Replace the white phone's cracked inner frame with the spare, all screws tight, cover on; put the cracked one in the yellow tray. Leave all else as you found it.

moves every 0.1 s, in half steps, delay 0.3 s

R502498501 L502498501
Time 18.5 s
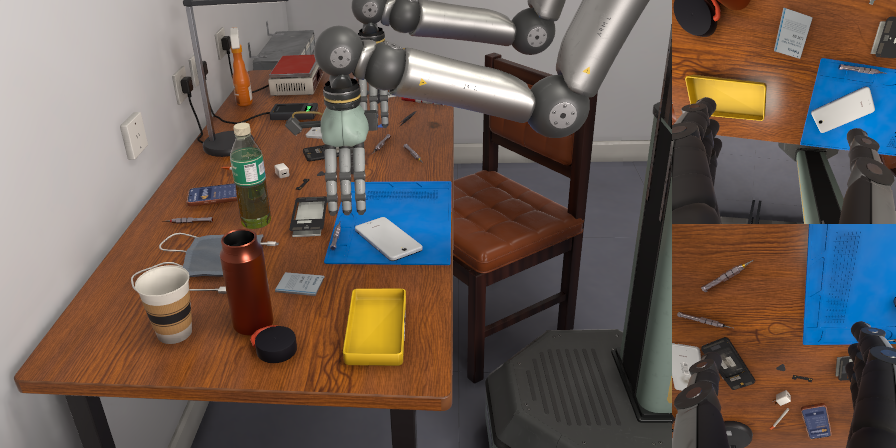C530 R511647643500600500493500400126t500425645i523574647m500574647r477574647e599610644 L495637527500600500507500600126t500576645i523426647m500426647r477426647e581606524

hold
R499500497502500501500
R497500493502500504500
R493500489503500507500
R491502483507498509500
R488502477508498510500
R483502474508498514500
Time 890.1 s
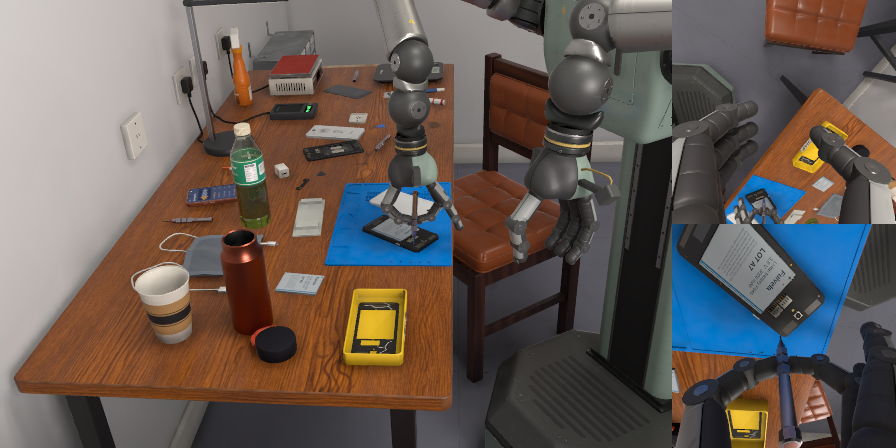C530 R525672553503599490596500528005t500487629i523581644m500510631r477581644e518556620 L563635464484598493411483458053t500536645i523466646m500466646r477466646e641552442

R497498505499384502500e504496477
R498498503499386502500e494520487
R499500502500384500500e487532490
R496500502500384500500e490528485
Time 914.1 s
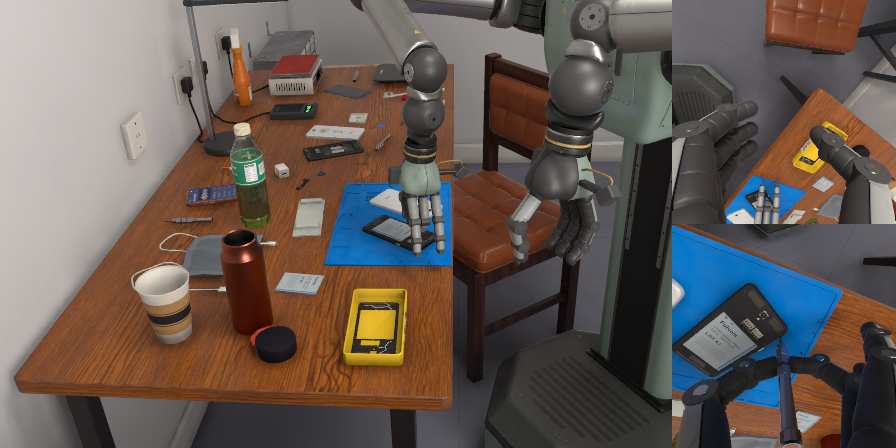C530 R524674552489599499507500400005t500487629i523581644m500510631r477581644e514571615 L563635464484598493411483459053t500536645i523466646m500466646r477466646e641552442

R497504505500604500500e505494480
R499502506500564500500
R500502504500526500500
hold
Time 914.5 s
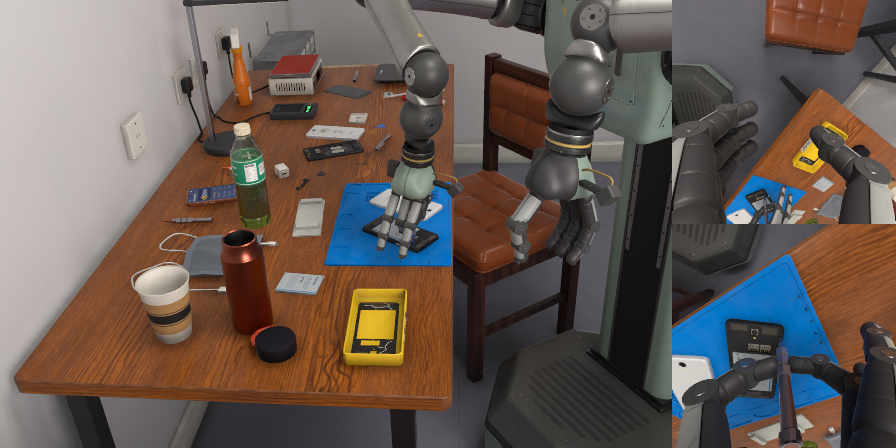C530 R523674552492599507432500427005t500487629i523581644m500510631r477581644e515569610 L563636464484598493411483458053t500536645i523466646m500466646r477466646e641552442

hold
hold
R501494503
R501486503
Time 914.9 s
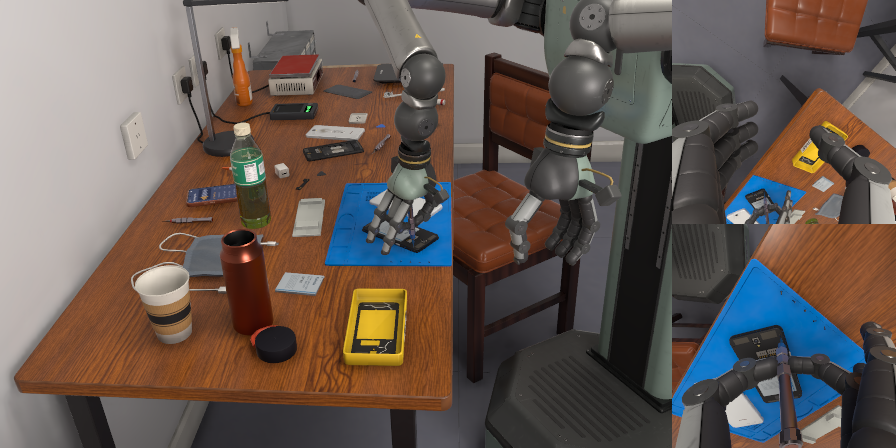C530 R523674552494599509419500442005t500487629i523581644m500510631r477581644e515569610 L563636464484598493411483459053t500536645i523466646m500466646r477466646e641552442

R501488503
hold
hold
R501498503
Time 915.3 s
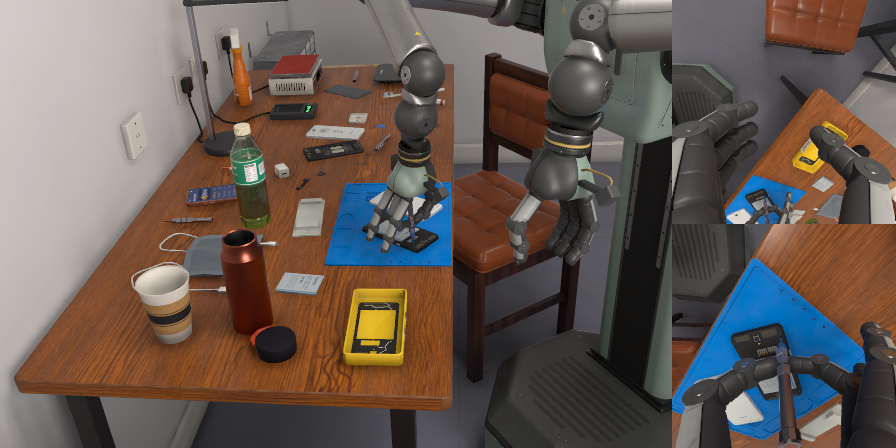C530 R523672552494599509419500442005t500487629i523581644m500510631r477581644e515568610 L563636464484598493411483459053t500536645i523466646m500466646r477466646e641552442

R499498502500494500500
R491492499495460497500
R483488497488424493500e497486540
R480490498482408492500e497484556
R480494498480406495500e496492558
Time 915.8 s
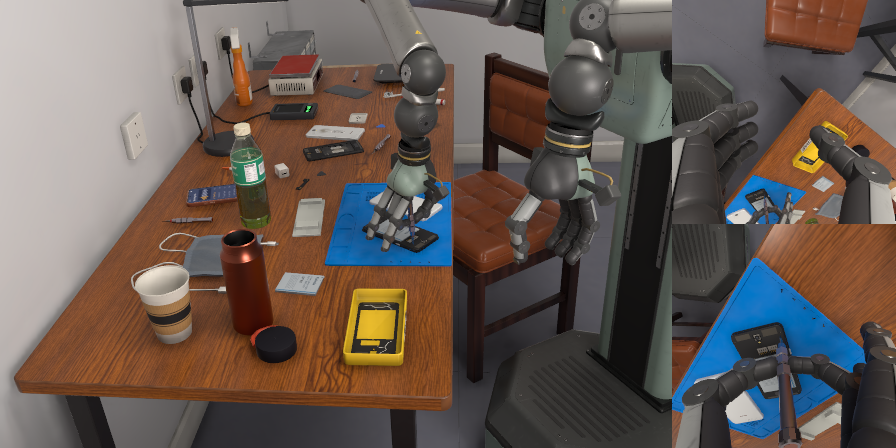C530 R522672552493600507427500432005t500487629i523581644m500510631r477581644e515568612 L563636464484598493411483458053t500536645i523466646m500466646r477466646e641552442

R482496499478406498500e496502558
R483498497475406499500e498504559
R482498499474406501500
R482500499472406504500
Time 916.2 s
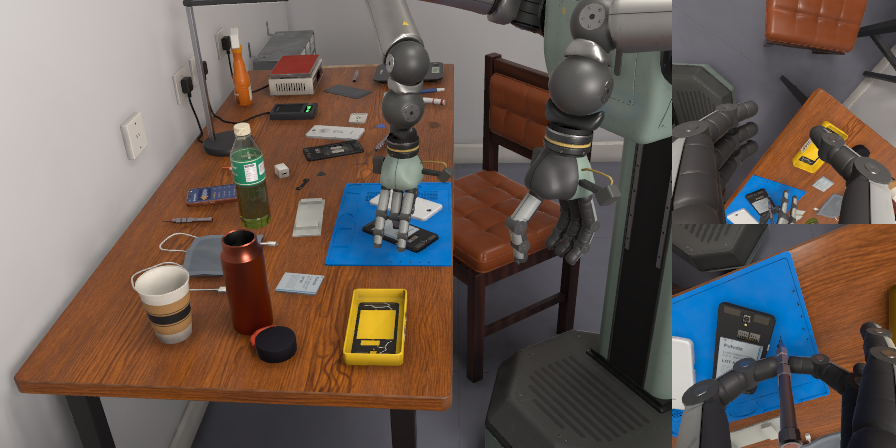C530 R518671551497600492479492403005t500487629i523581644m500510631r477581644e514565624 L563635465484598493411483459053t500536645i523466646m500466646r477466646e641552442

R484502500470408508500
R485504502466408510500
R485504502465408512500e499530546
R485506502464410514500
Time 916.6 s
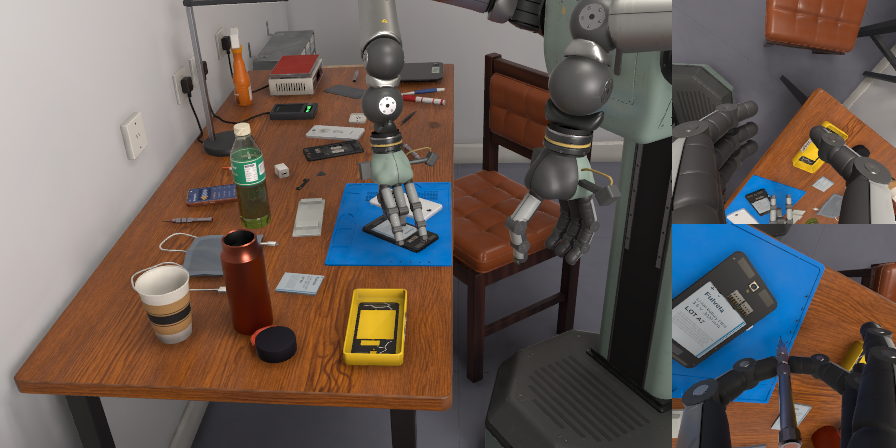C530 R514671549508596474546473415005t500487629i523581644m500510631r477581644e514568637 L563636465484598493411483458053t500536645i523466646m500466646r477466646e641552442

R486508503462412517500e498538527
R486508503458414519500e498534522
R488510505457414521500e497534512
R490512506456416523500e496532500
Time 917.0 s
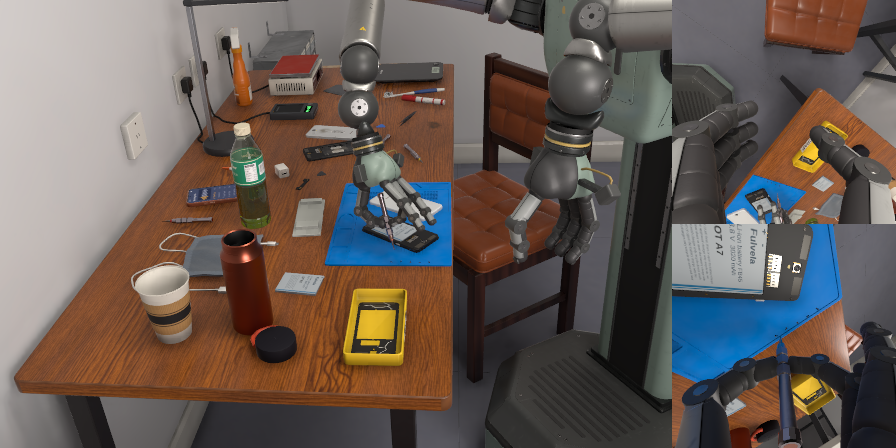C530 R511672549522589460589465472005t500487629i523581644m500510631r477581644e514574645 L563635465484598493411483459053t500536645i523466646m500466646r477466646e641552442

R490516506455418525500e493526491
R490518506455424525500e493530489
R496512502472454516500
hold
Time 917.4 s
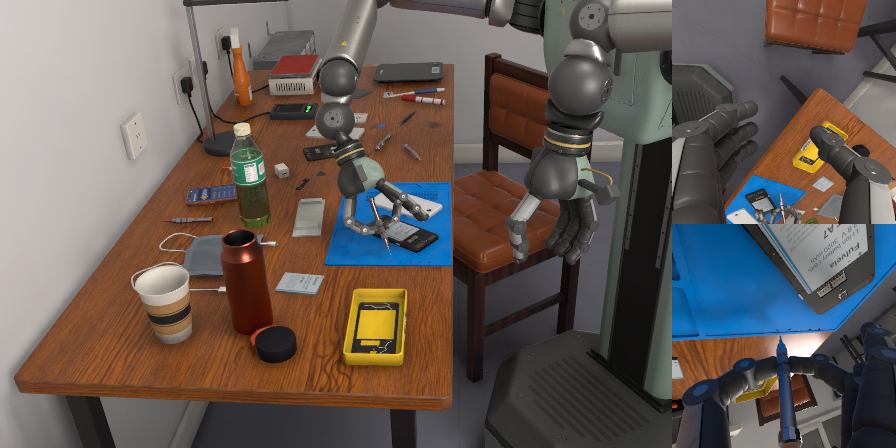C530 R508674550537579452590483541005t500487629i523581644m500510631r477581644e514580646 L563635465484598493411483459053t500536645i523466646m500466646r477466646e641552442

R502496501498498503500
hold
hold
R502502501
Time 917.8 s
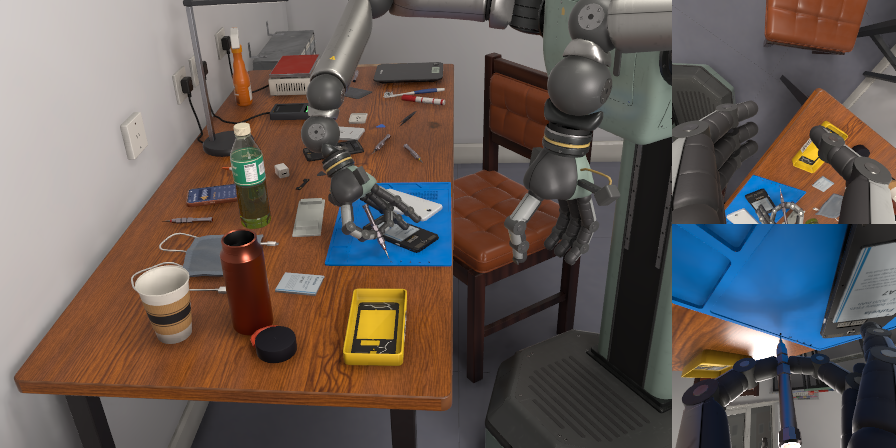C530 R507677550544575450575500566005t500487629i523581644m500510631r477581644e513583646 L563636465484598493411483459053t500536645i523466646m500466646r477466646e641552442

R502506501
R502506501
hold
R503500499
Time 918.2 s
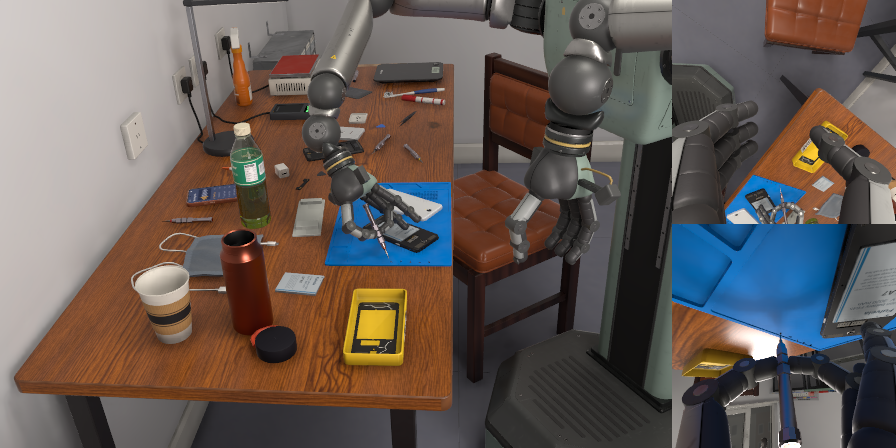C530 R507677550543575450576500566005t500487629i523581644m500510631r477581644e513583646 L563636465484598493411483459053t500536645i523466646m500466646r477466646e641552442

hold
hold
hold
hold
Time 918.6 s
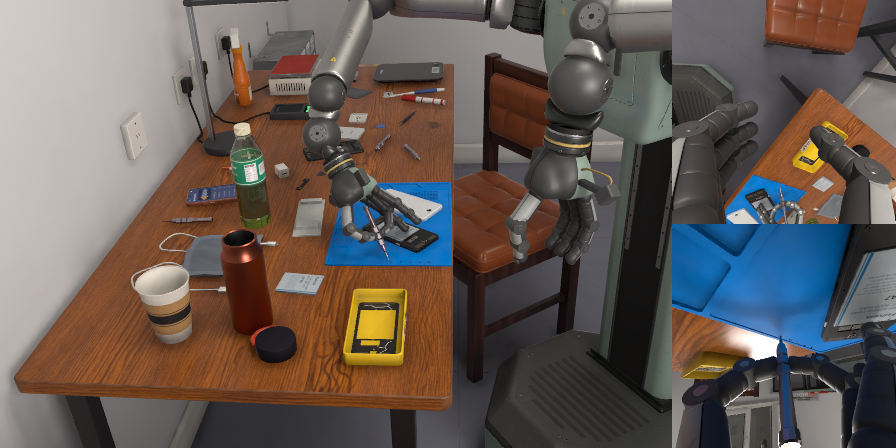C530 R508678550543575450576500566005t500487629i523581644m500510631r477581644e513584645 L563635465484598493411483459053t500536645i523466646m500466646r477466646e641552442

hold
hold
hold
R502496501
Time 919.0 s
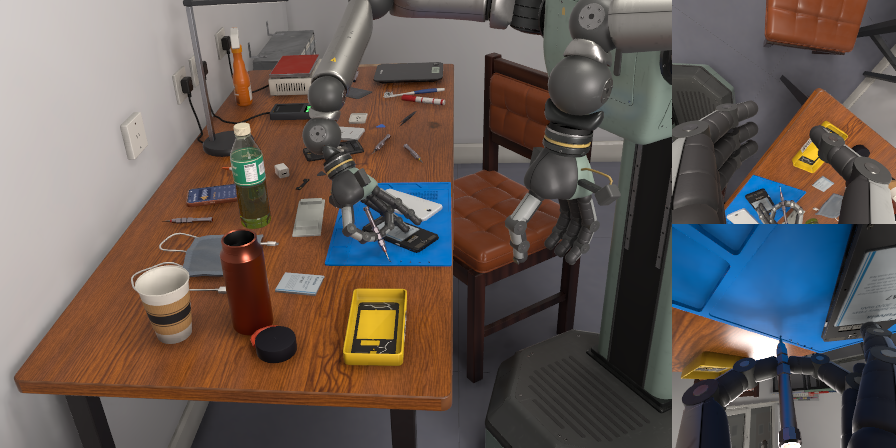C530 R508678550543575450576500566005t500487629i523581644m500510631r477581644e513584645 L563636465484598493411483459053t500536645i523466646m500466646r477466646e641552442

hold
R502494501
R503494499
R503492499
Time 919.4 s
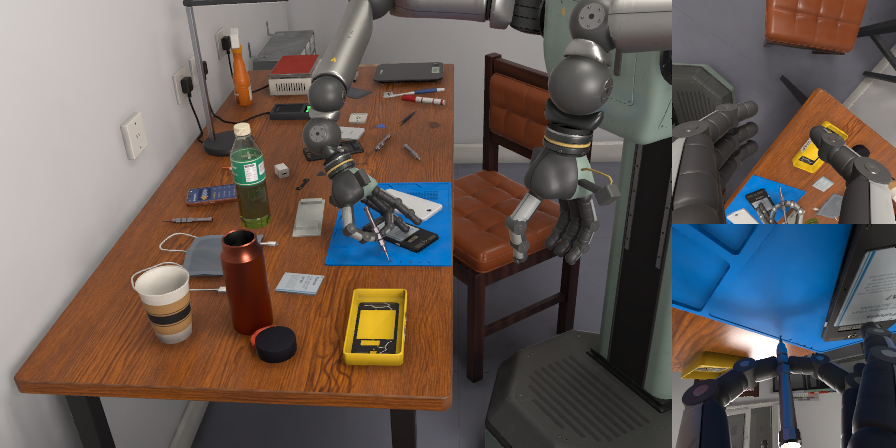C530 R508678550543575450576500566005t500487629i523581644m500510631r477581644e513584645 L563636465484598493411483459053t500536645i523466646m500466646r477466646e641552442

R504488498505500503500
R512478488526500523500
R522472478549498543500
R528472472560498552500
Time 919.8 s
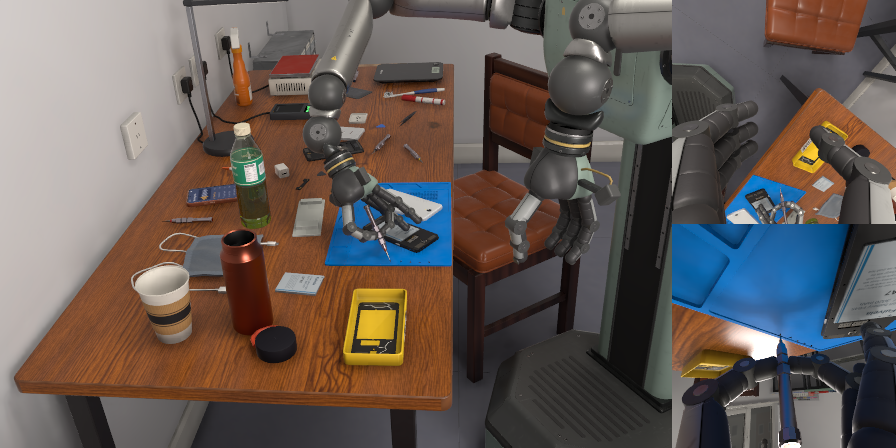C530 R508676550542576451576500565005t500487629i523581644m500510631r477581644e513582645 L563636465484598493411483459053t500536645i523466646m500466646r477466646e641552442

R525478473558500551500
R514486485536500533500
R504494498512500514500
hold
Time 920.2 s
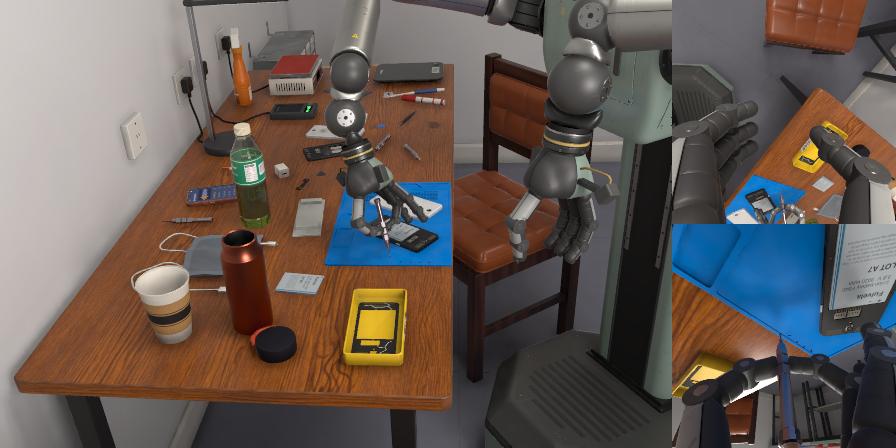C530 R512672545513598486575499566005t500487629i523581644m500510631r477581644e515565621 L563636464484598493411483458053t500536645i523466646m500466646r477466646e641552442

hold
hold
R504498505500492500500e502494497
R504494540501452498500e505478515
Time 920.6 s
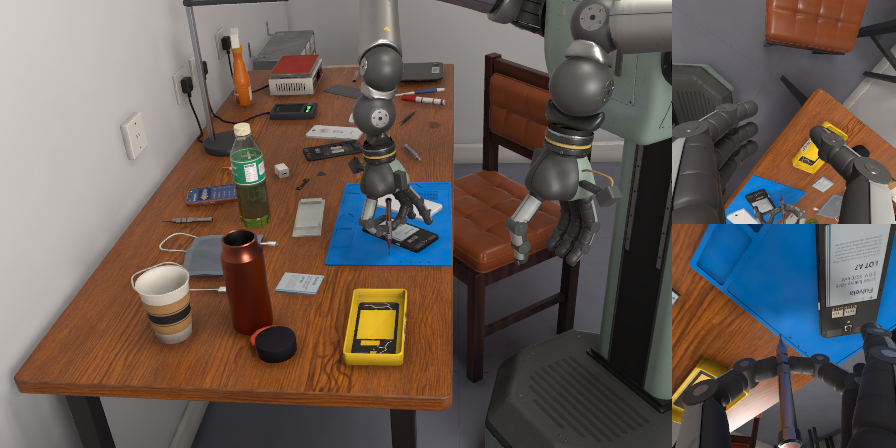C530 R512671545507599492576500566005t500487629i523581644m500510631r477581644e516563617 L563635465484598493411483459053t500536645i523466646m500466646r477466646e641552442

R502490578501408498500e509464536
R500486598498386499500e514458543
R500488598498384499500e517456538
R499494588499384497500e508478533
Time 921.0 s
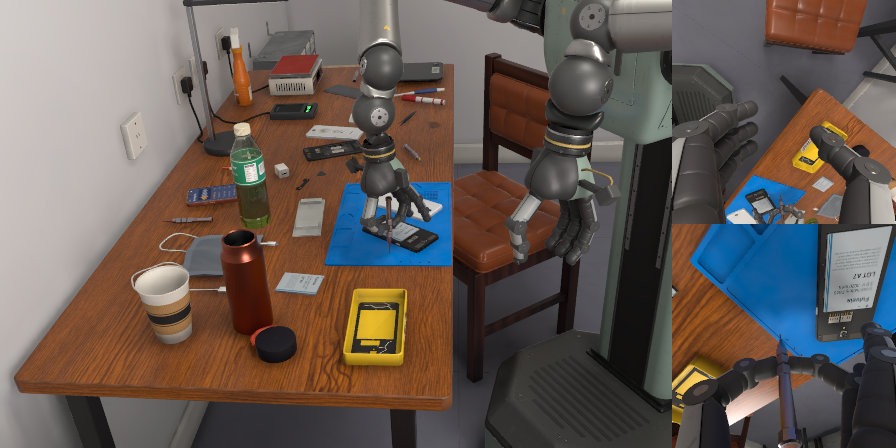C530 R513670553510599495548499588005t500487629i523581644m500510631r477581644e517558620 L563636464484598493411483458053t500536645i523466646m500466646r477466646e641552442

R500504579501388498500e491522543
R501510577500384500500e481552563
R501510577500382500500e481562568
R501510561500382500500e490538541
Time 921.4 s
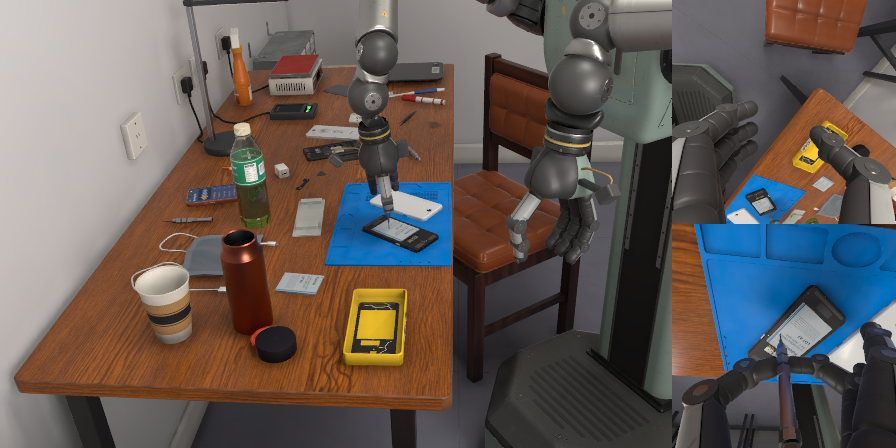C530 R513669570511599503475500597005t500487629i523581644m500510631r477581644e519554630 L563635465484598493411483459053t500536645i523466646m500466646r477466646e641552442

R502510536500388500500e498508511
R502506515500426500500e501496494
hold
R500498500502496501500
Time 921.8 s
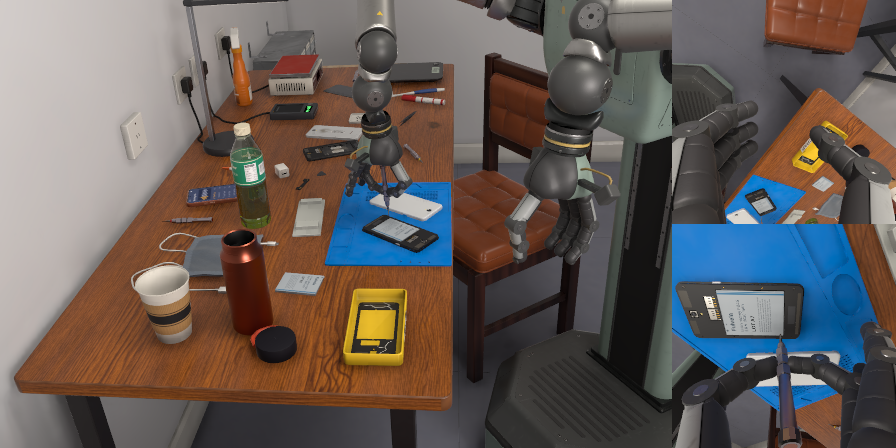C530 R512672585504599510406500534005t500487629i523581644m500510631r477581644e517562640 L563635465484598493411483459053t500536645i523466646m500466646r477466646e641552442

hold
hold
hold
hold
